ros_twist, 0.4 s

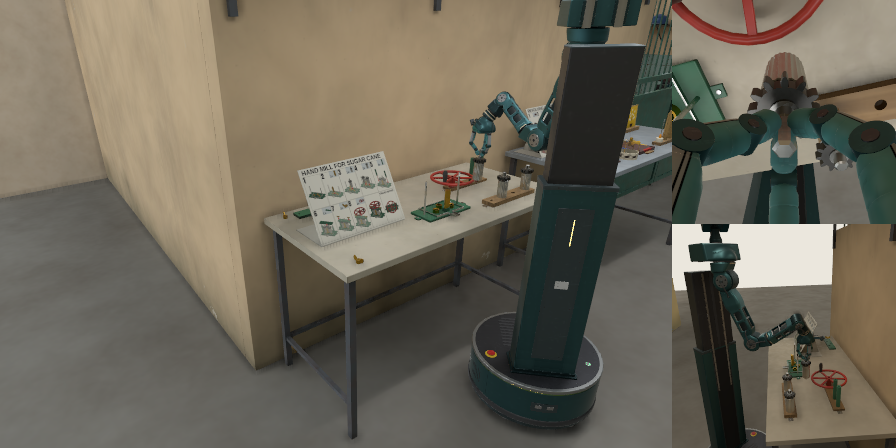R 373 273 210, -2 4 -100, 1 -100 -4, 6, tips 0 -11 151, 10 6 152, -10 6 152. Base. Camera -1749 505 797, 89 19 -41, 19 -98 -3

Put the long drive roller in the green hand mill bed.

twist: {linear: {x: -0.131, y: 0.199, z: 0.023}, angular: {x: 0.11, y: 0.09, z: 0.48}}
gripper: {position: 0.021}
thumb: {thumb_x: 0.000, thumb_y: 0.000, thumb_z: 0.000}
index: {index_x: 0.000, index_y: 0.000, index_z: 0.000}
middle: {middle_x: 0.000, middle_y: 0.000, middle_z: 0.000}
cmd_vel: {linear: {x: 0.000, y: 0.000}, angular: {z: 0.000}}
